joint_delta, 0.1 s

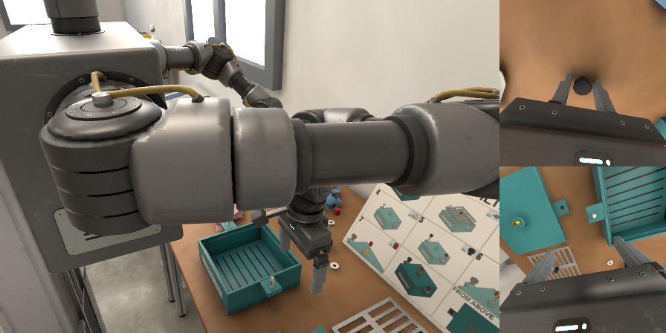R joints 90 21 -107 134 -77 -12 -158, 355 -155 969, 0 0 -100, 0 100 0, 110. L joints 84 35 -123 92 -53 -6 135, 501 303 840, 0 -1 -100, -20 -98 1, 40. Torso joints 831. Base. Camera 78 -543 1454, 35 80 -48, 92 -40 0

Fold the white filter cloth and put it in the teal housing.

L500500500502500499502495
